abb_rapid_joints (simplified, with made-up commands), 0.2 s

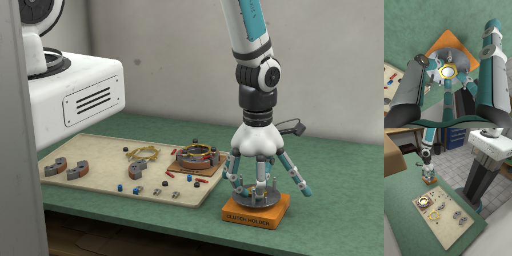R joints 18 58 103 0 19 163, 526 -152 57, 0 0 -100, -100 2 0, 37, tips 0 -26 146, 100 -32 140, 15 23 146, -15 21 146, -89 -29 145. Torso joints 858. Base. Camera -559 -677 667, 79 49 -37, 52 -85 -2
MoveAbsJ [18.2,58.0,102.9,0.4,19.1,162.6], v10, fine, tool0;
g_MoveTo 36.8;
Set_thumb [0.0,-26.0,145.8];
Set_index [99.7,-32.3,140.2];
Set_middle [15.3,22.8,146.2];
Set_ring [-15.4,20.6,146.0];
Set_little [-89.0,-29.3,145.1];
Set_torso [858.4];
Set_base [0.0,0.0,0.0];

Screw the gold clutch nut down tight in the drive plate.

MoveAbsJ [18.2,57.9,103.1,0.2,18.9,165.0], v10, fine, tool0;
g_MoveTo 22.2;
Set_thumb [0.0,-22.0,143.8];
Set_index [99.7,-32.3,140.4];
Set_middle [10.3,17.8,143.2];
Set_ring [-12.4,15.6,144.0];
Set_little [-89.6,-29.6,145.3];
Set_base [0.1,-0.1,0.0];
